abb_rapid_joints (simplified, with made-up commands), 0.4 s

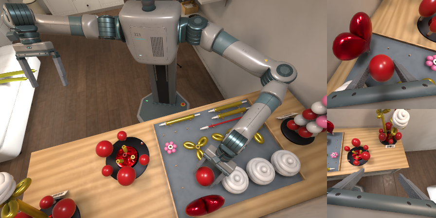R joints 125 78 -88 132 -81 91 -134, 474 -377 396, 49 9 -87, 17 -98 0, 128. L joints 81 60 -96 96 83 -46 2, 709 345 79, 43 -30 -85, -58 -81 0, 85. Torso joints 680. Base. Camera 832 218 882, -51 -13 -85, -16 99 -6
T_ROB_R: MoveAbsJ [125.3,78.3,-88.0,132.4,-81.1,90.8,-134.1], v10, fine, tool0;
T_ROB_R: g_MoveTo 128.0;
T_ROB_L: MoveAbsJ [81.4,59.7,-95.5,95.5,83.2,-45.6,1.7], v10, fine, tool0;
T_ROB_L: g_MoveTo 84.5;
Set_torso [679.9];
Set_base [0.0,0.0,0.0];

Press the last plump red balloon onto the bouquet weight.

T_ROB_R: MoveAbsJ [125.3,78.4,-88.0,132.5,-81.2,90.8,-134.1], v10, fine, tool0;
T_ROB_L: MoveAbsJ [88.9,60.7,-93.0,98.1,90.1,-54.2,-2.6], v200, fine, tool0;
T_ROB_L: g_MoveTo 82.0;
